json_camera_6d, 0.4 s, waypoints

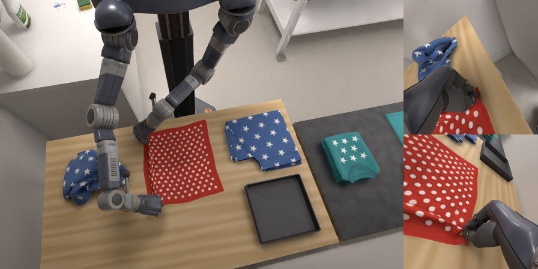R -196 290 996, -1 40 92, 100 -1 2, 0, tips 17 40 125, 21 52 126, 6 47 125, -13 47 122, -28 49 110. L -267 2 1121, -1 40 92, 95 -28 13, 0, tips 14 -43 124, 22 -51 126, 4 -50 126, -12 -47 122, -28 -50 110. Base. Camera 1852, 1 -40 -92
{"right": {"position": [-0.196, 0.290, 0.996], "rotation": [-0.015, -0.918, 0.397, 1.000, -0.009, 0.016], "gripper": 0.000, "thumb": [0.017, 0.040, 0.125], "index": [0.021, 0.052, 0.126], "middle": [0.006, 0.047, 0.125], "ring": [-0.013, 0.047, 0.122], "little": [-0.028, 0.049, 0.110]}, "left": {"position": [-0.267, 0.002, 1.121], "rotation": [-0.307, -0.874, 0.378, 0.952, -0.277, 0.132], "gripper": 0.000, "thumb": [0.014, -0.043, 0.124], "index": [0.022, -0.051, 0.126], "middle": [0.004, -0.050, 0.126], "ring": [-0.012, -0.047, 0.122], "little": [-0.028, -0.050, 0.110]}, "base": [0.000, 0.000, 0.000]}

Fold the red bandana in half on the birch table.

{"right": {"position": [-0.182, 0.271, 0.963], "rotation": [-0.015, -0.915, 0.403, 1.000, -0.010, 0.016], "gripper": 0.000, "thumb": [0.021, 0.082, 0.100], "index": [0.019, 0.027, 0.114], "middle": [0.005, 0.038, 0.119], "ring": [-0.013, 0.047, 0.122], "little": [-0.028, 0.049, 0.110]}, "left": {"position": [-0.253, -0.017, 1.089], "rotation": [-0.307, -0.874, 0.376, 0.951, -0.276, 0.137], "gripper": 0.000, "thumb": [0.021, -0.083, 0.100], "index": [0.019, -0.028, 0.114], "middle": [0.005, -0.035, 0.118], "ring": [-0.012, -0.047, 0.122], "little": [-0.028, -0.049, 0.110]}, "base": [0.000, 0.001, 0.000]}
